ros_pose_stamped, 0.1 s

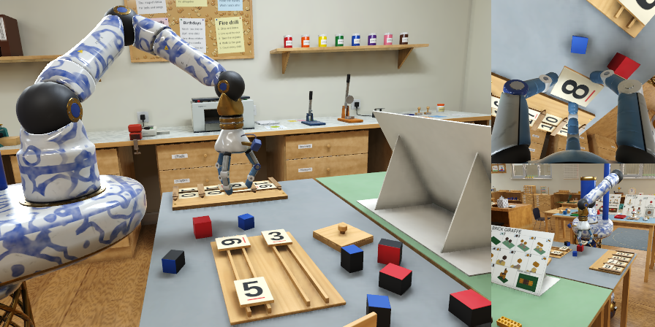R 447 -44 859, -1 0 -100, -91 41 0, 57, tips 0 -35 146, 33 19 146, -32 19 146. Base. Camera -24 -777 1118, 56 80 -23, 81 -58 -4
pose: {position: {x: 0.4471, y: -0.0443, z: 0.8592}, orientation: {x: 0.541, y: -0.841, z: -0.001, w: 0.002}}
gripper: {position: 0.0569}
thumb: {thumb_x: 0.0000, thumb_y: -0.0345, thumb_z: 0.1460}
index: {index_x: 0.0331, index_y: 0.0186, index_z: 0.1460}
middle: {middle_x: -0.0320, middle_y: 0.0186, middle_z: 0.1464}
base: {forward: 0.0000, left: 0.0000, turn_left: 0.000}

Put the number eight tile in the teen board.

pose: {position: {x: 0.4634, y: 0.0172, z: 0.8579}, orientation: {x: 0.541, y: -0.841, z: -0.004, w: 0.000}}
gripper: {position: 0.0424}
thumb: {thumb_x: 0.0000, thumb_y: -0.0287, thumb_z: 0.1447}
index: {index_x: 0.0212, index_y: 0.0141, index_z: 0.1430}
middle: {middle_x: -0.0192, middle_y: 0.0141, middle_z: 0.1434}
base: {forward: 0.0000, left: 0.0001, turn_left: 0.000}
